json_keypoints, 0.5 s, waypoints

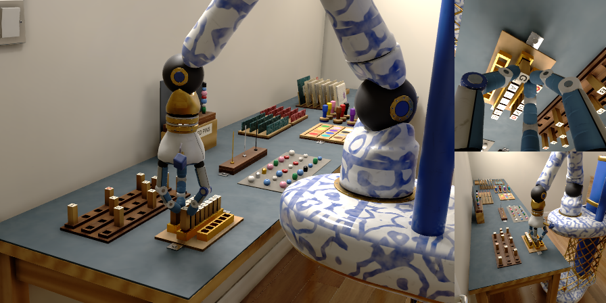R 382 195 71, 0 1 -100, 100 0 0, 10, tips 0 -24 147, 7 4 146, -7 4 146. Base. Camera -155 1070 482, 43 -86 -28, -89 -46 4
{"arm": {"points": [381.2, 194.6, 191.4, 366.6, 195.4, 71.3, 396.9, 195.3, 71.5], "thumb": [0.0, -23.7, 147.0], "index": [6.7, 3.8, 145.6], "middle": [-7.0, 3.9, 146.0]}, "base": [0.0, 0.0, 0.000]}

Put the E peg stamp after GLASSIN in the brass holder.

{"arm": {"points": [380.0, 194.7, 181.9, 371.1, 195.5, 61.9, 391.1, 195.5, 62.0], "thumb": [0.0, -21.8, 146.1], "index": [5.3, 3.1, 144.8], "middle": [-5.5, 3.3, 145.3]}}
